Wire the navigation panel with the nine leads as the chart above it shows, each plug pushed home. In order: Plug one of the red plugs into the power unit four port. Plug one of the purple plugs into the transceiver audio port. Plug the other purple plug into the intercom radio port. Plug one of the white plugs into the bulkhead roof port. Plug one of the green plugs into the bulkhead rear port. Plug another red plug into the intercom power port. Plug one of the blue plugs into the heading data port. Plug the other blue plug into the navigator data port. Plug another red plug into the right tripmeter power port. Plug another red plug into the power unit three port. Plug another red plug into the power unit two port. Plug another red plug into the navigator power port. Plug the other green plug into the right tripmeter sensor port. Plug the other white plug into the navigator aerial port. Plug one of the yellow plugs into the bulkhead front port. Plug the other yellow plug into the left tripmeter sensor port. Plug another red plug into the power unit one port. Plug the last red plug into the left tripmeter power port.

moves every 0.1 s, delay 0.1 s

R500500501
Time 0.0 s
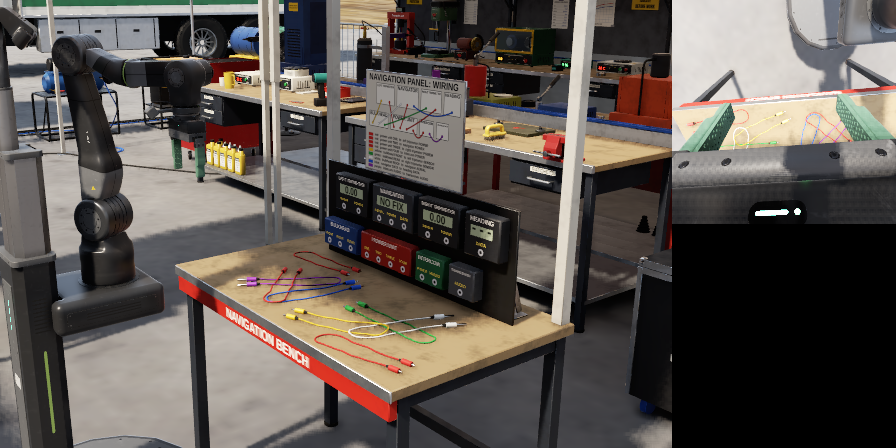C516 R408610745500600500441500581110e330543794

B501497500
B503489500
B506478500
B509467500
B511458500
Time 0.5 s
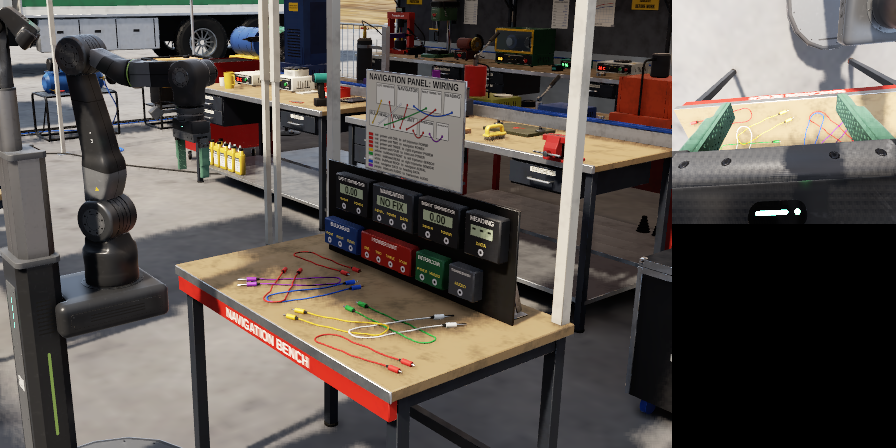C516 R412610741500600500441500581110e334543792

B514450500
B515443500
B517439500
B517436500
B517436500
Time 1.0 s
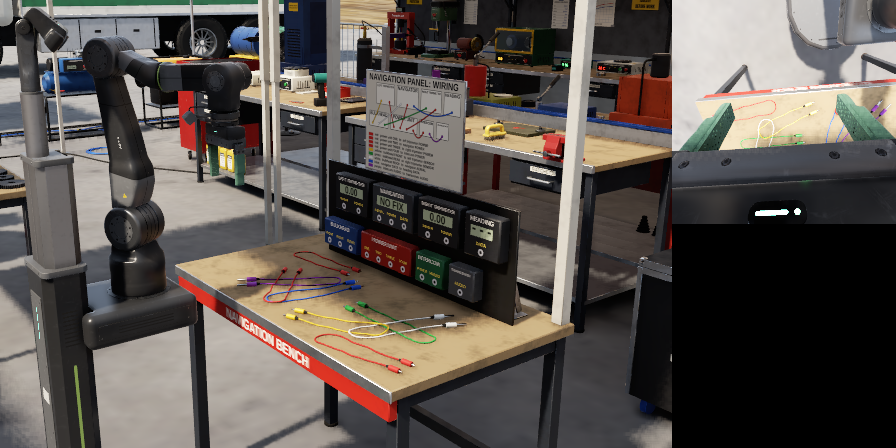C516 R437610722500600500441500581110e357543774

B517437501
B517440501
B515446500
B512453500
B510461500
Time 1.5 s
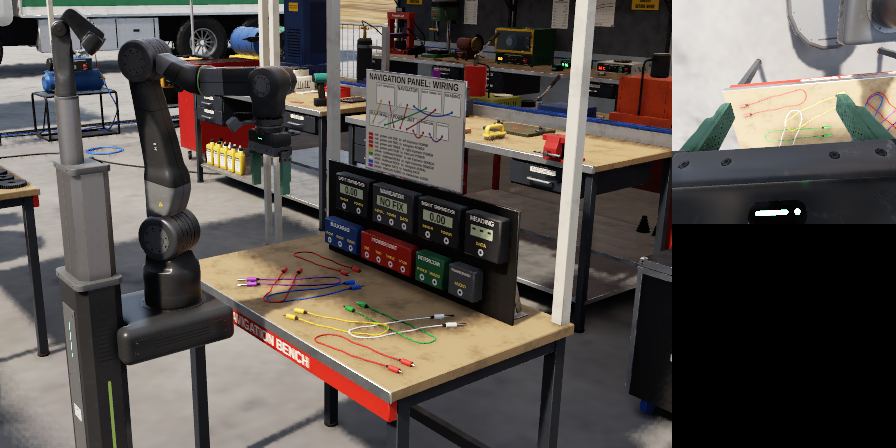C516 R463611701500600500441500581110e383543753

B508471500
B505482500
hold
hold
hold
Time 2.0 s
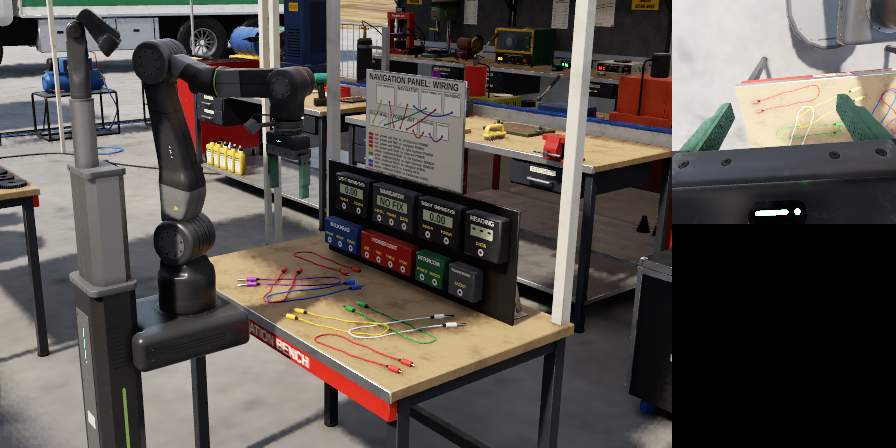C516 R472610694500600500441500580110e394543744

hold
hold
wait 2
R500500501
R500503501e500504500
R500510501e500510500
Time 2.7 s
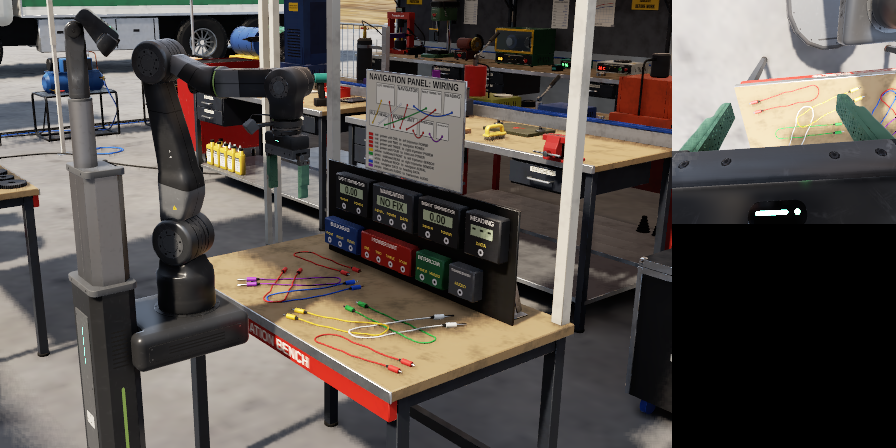C516 R471610694500600500441500580110e394543744

R500516501e500517500
R500522501e500520500
R499527500e501521500
R499525500e500521500
R500520501e500521500
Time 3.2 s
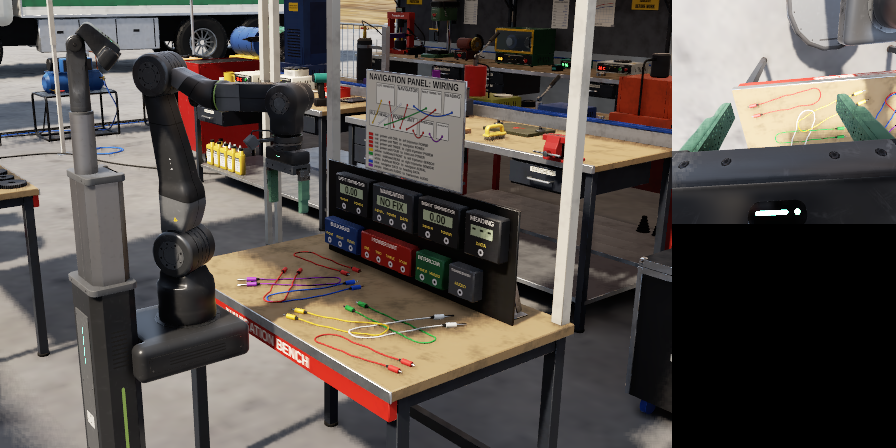C516 R471620694500600500441500580110e394551744

R500519501e500521500
R500521501e500521500
R500521501e500521500
R500520501e500521500
R500520500e500521500
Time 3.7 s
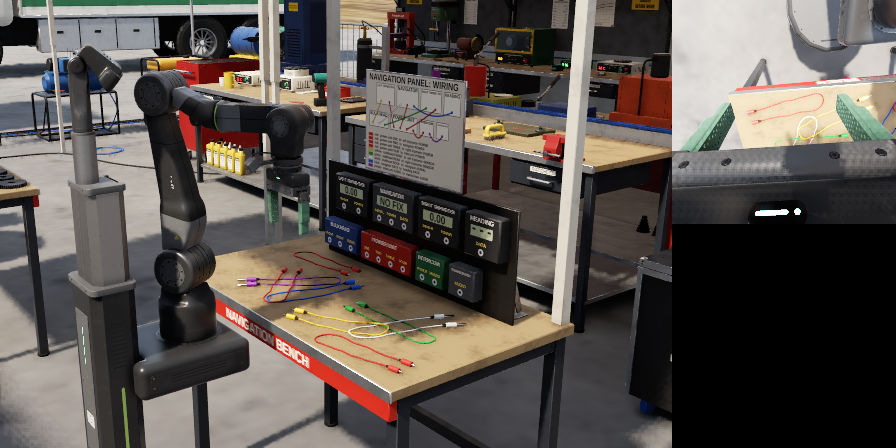C516 R471632694500600500441500580110e394562744

R500520500e500521500
R500520501e500521500
R499519501e499521500
R499515501e499521500
R500507501e500514500
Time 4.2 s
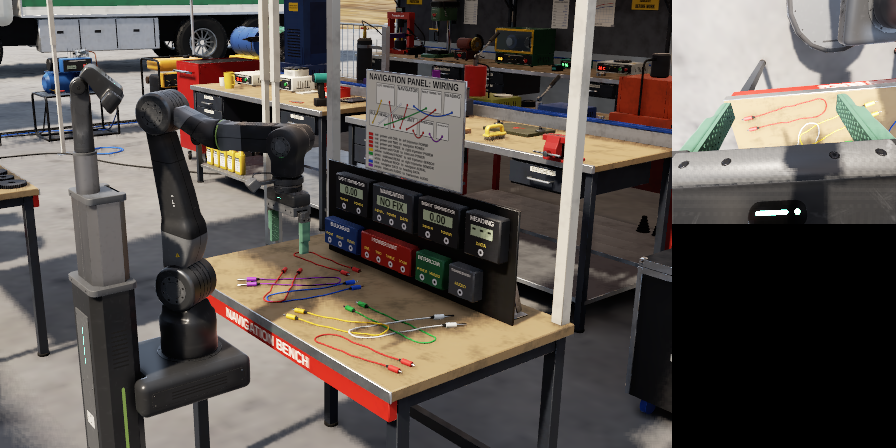C516 R471643694500600500441500580110e394574744

R500502501
hold
hold
hold
R506501508501500499497
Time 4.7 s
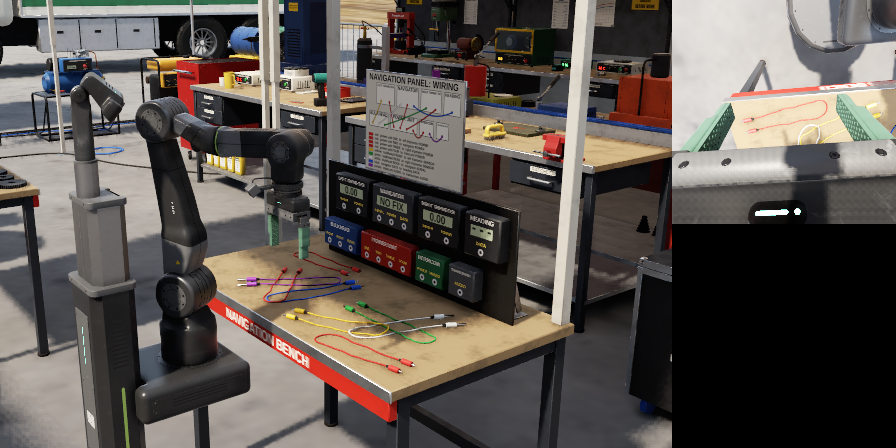C516 R471645694500600500441500580110e394577744

R513501517502500498489
R522502530503500496500
R528503542504500494492
R530504551505500493500
R529504555505500493492
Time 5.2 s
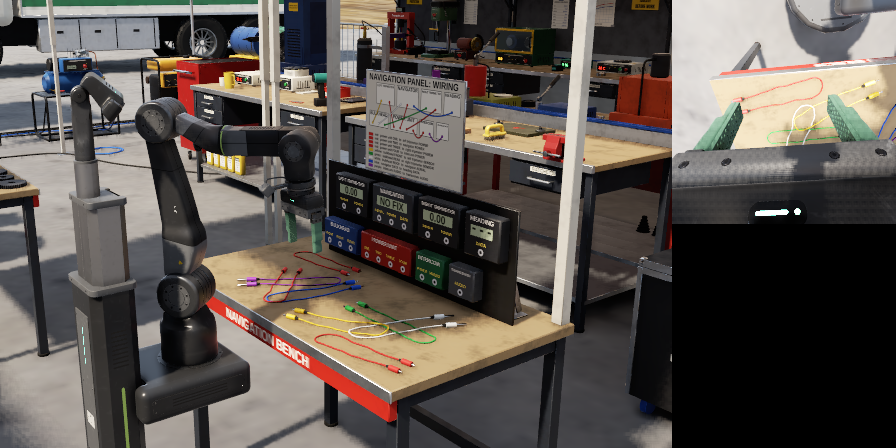C516 R482646709507600505441500580091e393577743

R526504558505500493500
R522504560506500493492
R517503561506500493500
R513503562506500493492
R508504563506500493500
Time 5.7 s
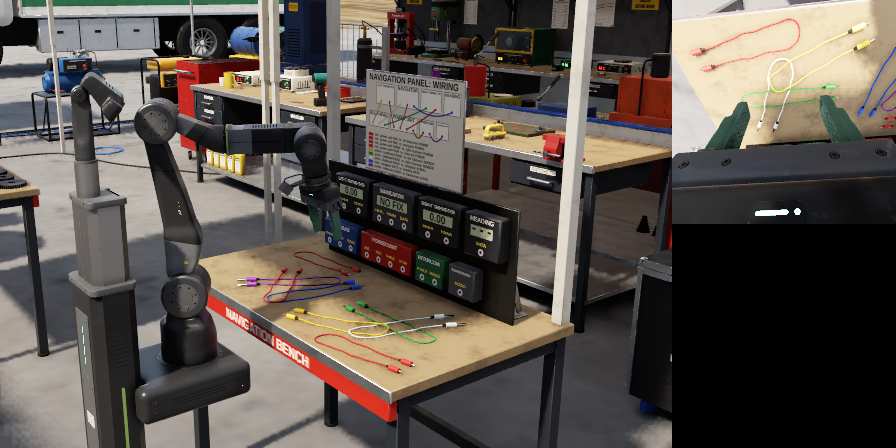C516 R494648740519597513441500581067e392577739

R503503563506500493492
R498503562505500493500
R494503562505500493493
R490503562506499493500
R486502561506499493492
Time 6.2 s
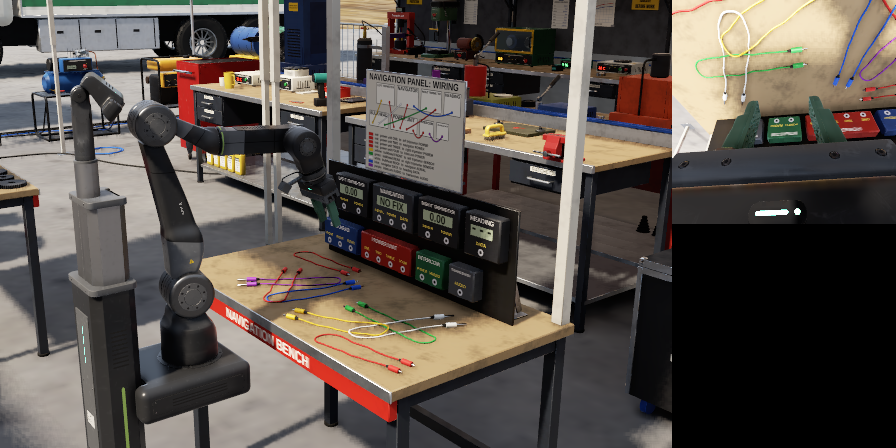C516 R494650774530593522441501581052e390578734

R482502559506500493500
R478503558506500494493
R474503556505500494500
R471503554505499494494
R468503551505499494500
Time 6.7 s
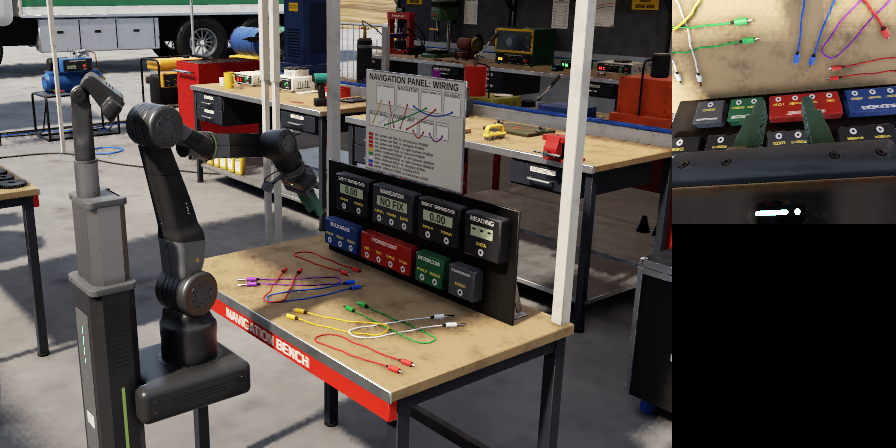C516 R483651804541586529441501581031e392578727

R468502545505500495497
R475501534504500496500
R484501522503499498500
R492501511502499499500
hold
